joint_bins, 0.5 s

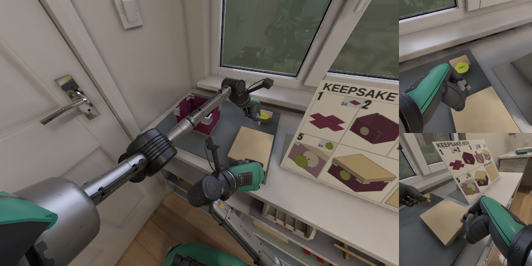R joints 24 2 -60 115 -59 -116 125, 445 -33 62, 74 1 -67, 13 -98 14, 0, tips 21 44 80, 18 48 125, 6 43 75, -10 40 66, -22 39 59. L joints 70 2 -41 56 50 -68 27, 658 -71 57, -27 -41 -87, -95 27 16, 0, tips 21 -44 80, 17 -47 124, 6 -43 75, -10 -40 66, -22 -39 60. Torso joints 174. Base. Camera 177 26 457, 65 24 -72, 28 -96 -6

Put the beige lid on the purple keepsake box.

110 126 134 121 119 143 138 0 128 128 128 128 128 128 128 128 128 128 128 128 128 128 128 121 129 127 128 127 133 127 0 128 128 128 128 128 128 128 128 128 128 128 128 128 128 128 128 128 128 128
